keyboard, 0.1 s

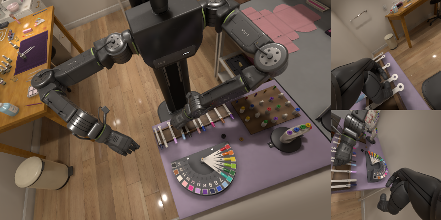R -257 595 190, 0 100 0, 91 0 -41, 10, tips 15 23 91, 15 56 91, 5 37 62, -8 34 55, -18 32 50. L -95 789 358, -6 98 16, 94 0 34, 0, tips 14 -29 90, 16 -47 92, 5 -36 60, -8 -34 53, -18 -33 48. Base. Camera 809, -18 86 48, 98 20 0

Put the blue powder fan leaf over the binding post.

L> x1
